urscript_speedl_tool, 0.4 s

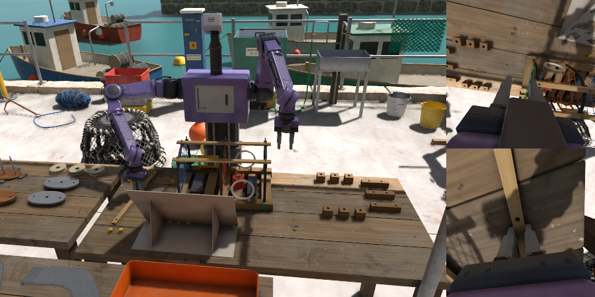R -451 1019 1511, 0 100 0, -97 0 25, 21. L 241 686 1330, 0 100 0, -99 0 13, 38. Base. Camera 1033, -1 46 89, 100 2 0

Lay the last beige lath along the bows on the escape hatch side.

speedl(in_tool([-0.004, -0.048, -0.189, 0.01, 0.01, -0.36]), a=5) # right
rq_move(225) # right
speedl(in_tool([0.000, 0.000, 0.000, 0.00, 0.00, 0.00]), a=5) # left
rq_move(152) # left
set_base([0.000, 0.000, 0.000])
